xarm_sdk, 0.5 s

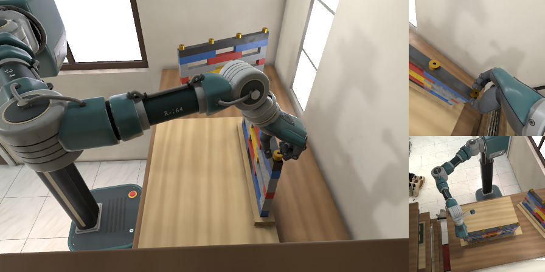R 639 -429 298, -3 -1 -100, 100 -10 -3, 23, tips 15 28 124, 24 65 125, 6 66 125, -10 40 65, -22 40 58. Base. Camera 417 -797 743, 11 71 -70, 99 -17 -2
arm.set_servo_cartesian([639.4, -429.4, 298.0, -178.4, 0.4, 84.5])
arm.set_gripper_position(203)
arm.move_thumb(15.1, 27.6, 124.3)
arm.move_index(23.9, 65.4, 125.2)
arm.move_middle(6.2, 65.6, 125.2)
arm.move_ring(-10.0, 40.3, 64.9)
arm.move_little(-21.9, 39.7, 58.1)
base.move(0.0, 0.0, 0.0)

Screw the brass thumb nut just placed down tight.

arm.set_servo_cartesian([640.9, -431.1, 298.9, -178.9, -0.2, 128.9])
arm.set_gripper_position(146)
arm.move_thumb(15.1, 32.6, 124.2)
arm.move_index(23.9, 61.4, 125.2)
arm.move_middle(6.2, 60.6, 125.2)
arm.move_ring(-9.9, 39.9, 66.2)
arm.move_little(-21.5, 39.4, 58.7)
